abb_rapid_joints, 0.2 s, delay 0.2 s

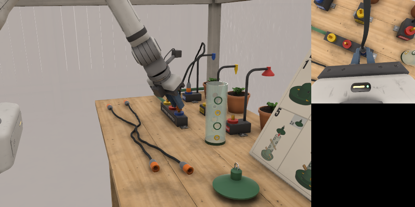R joints -2 36 115 107 12 -125, 654 67 70, 52 22 -82, 39 -92 0, 17. Torso joints 487. Camera 290 -805 344, 30 91 -28, 95 -32 -2
MoveAbsJ [-2.0,36.2,114.7,106.5,12.3,-124.5], vmax, fine, tool0;
g_MoveTo 17.3;
Set_torso [487.4];

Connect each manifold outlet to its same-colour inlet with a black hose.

MoveAbsJ [-2.2,39.3,114.0,114.9,12.7,-133.0], vmax, fine, tool0;
g_MoveTo 0.3;
Set_torso [486.4];
